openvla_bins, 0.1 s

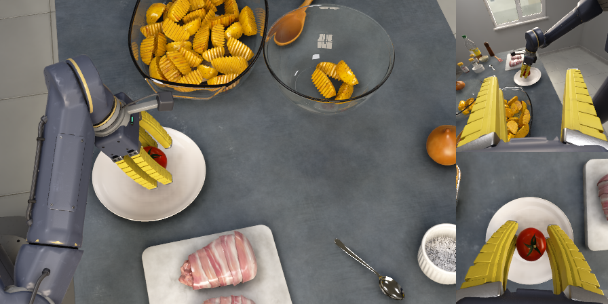R -117 19 1237, 46 48 75, 5 83 -56, 53. L -227 -361 1222, 7 92 -37, -100 8 2, 110. Camera 1076, -1 -56 -83

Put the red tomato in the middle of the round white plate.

128 130 131 128 128 128 115 128 128 128 128 128 128 255
